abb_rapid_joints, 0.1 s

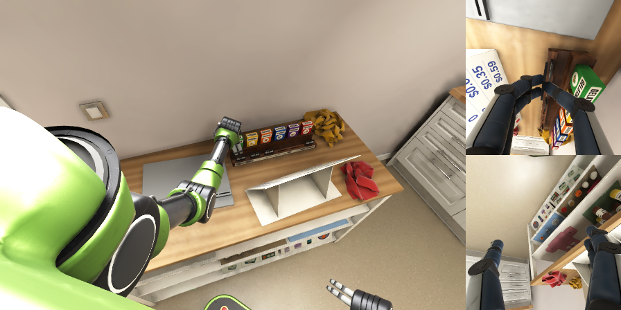R joints -3 -26 119 -32 -80 -77, 364 -238 124, 32 17 -93, -1 98 17, 126, tips 0 -75 146, 12 74 147, -12 74 147. L joints 16 28 61 -12 -51 -140, 684 387 136, 14 -19 -97, 68 73 -4, 0, tips 0 8 145, 12 -7 146, -12 -8 146. Torso joints 837. Base. Head 32 52. Camera 91 45 976, 52 32 -79, 53 -85 0
T_ROB_R: MoveAbsJ [-3.2,-25.9,118.6,-31.7,-79.5,-76.8], vmax, fine, tool0;
T_ROB_R: g_MoveTo 126.1;
T_ROB_R: Set_thumb [0.0,-74.9,145.6];
T_ROB_R: Set_index [11.5,73.6,146.7];
T_ROB_R: Set_middle [-11.5,73.6,146.7];
T_ROB_L: MoveAbsJ [16.2,27.7,60.7,-12.1,-50.5,-139.6], vmax, fine, tool0;
T_ROB_L: g_MoveTo 0.0;
T_ROB_L: Set_thumb [0.0,8.3,144.6];
T_ROB_L: Set_index [11.5,-7.3,146.4];
T_ROB_L: Set_middle [-11.5,-7.9,146.1];
Set_torso [836.6];
Set_base [0.0,0.0,0.0];
Set_head [32.0,52.0];

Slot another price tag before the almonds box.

T_ROB_R: MoveAbsJ [-2.2,-25.4,118.0,-31.3,-79.1,-77.7], vmax, fine, tool0;
T_ROB_L: MoveAbsJ [15.7,28.1,59.9,-12.7,-50.4,-139.0], vmax, fine, tool0;
T_ROB_L: Set_thumb [0.0,-3.0,139.5];
T_ROB_L: Set_index [11.5,2.3,142.4];
T_ROB_L: Set_middle [-11.5,0.0,142.7];
Set_base [22.5,-18.8,0.0];
Set_head [31.9,52.0];
